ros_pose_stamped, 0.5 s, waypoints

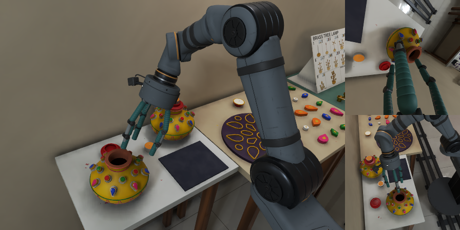R 564 91 908, -6 45 -89, -92 33 23, 83. Base. Camera 69 353 1426, 64 -49 -59, -56 -82 7
pose: {position: {x: 0.5644, y: 0.0914, z: 0.9080}, orientation: {x: -0.542, y: 0.808, z: 0.208, w: 0.101}}
gripper: {position: 0.0828}
base: {forward: 0.0000, left: 0.0000, turn_left: 0.000}

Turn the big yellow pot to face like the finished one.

pose: {position: {x: 0.5584, y: 0.1349, z: 0.9228}, orientation: {x: -0.557, y: 0.828, z: 0.052, w: 0.026}}
gripper: {position: 0.0914}
